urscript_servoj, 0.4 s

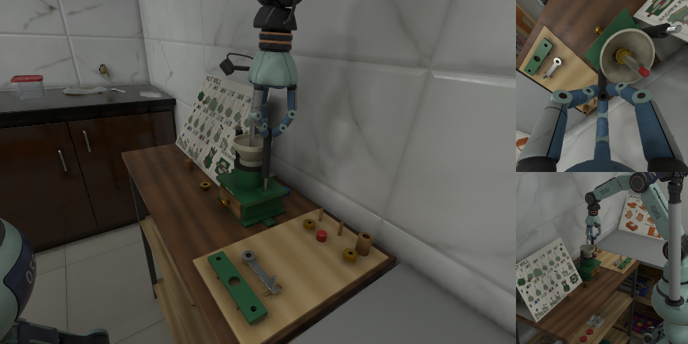R joints 8 24 90 3 58 -25, 511 -64 226, 0 3 -100, 96 27 0, 11, tips 0 -12 146, 13 8 146, -11 7 146. Torso joints 271. Base. Camera 196 -485 394, 51 73 -45, 83 -55 4
servoj([0.1371, 0.4228, 1.5757, 0.0544, 1.0102, -0.4371])
rq_move(235)
set_thumb([0.000, -0.012, 0.146])
set_index([0.013, 0.008, 0.146])
set_middle([-0.011, 0.007, 0.146])
set_torso([0.271])
set_base([0.000, 0.000, 0.0000])

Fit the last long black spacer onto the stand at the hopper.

servoj([0.1358, 0.4528, 1.6076, 0.0567, 0.9459, -0.4400])
rq_move(255)
set_thumb([0.000, -0.011, 0.145])
set_index([0.011, 0.007, 0.145])
set_middle([-0.009, 0.006, 0.145])
